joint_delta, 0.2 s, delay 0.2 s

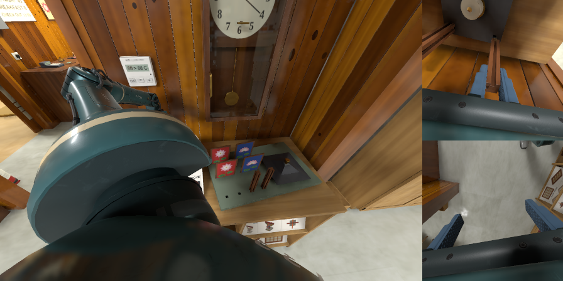R joints 94 5 76 113 81 101 61, 229 -541 1137, 0 0 -100, 0 100 0, 110. L joints 64 105 -105 65 -68 47 -164, 165 783 927, 9 19 -98, -89 46 1, 20. Torso joints 481. Base. Head 59 41. Camera 73 72 1417, 39 64 -66, 86 -52 0

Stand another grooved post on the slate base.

L497494485503507483505481 E499500
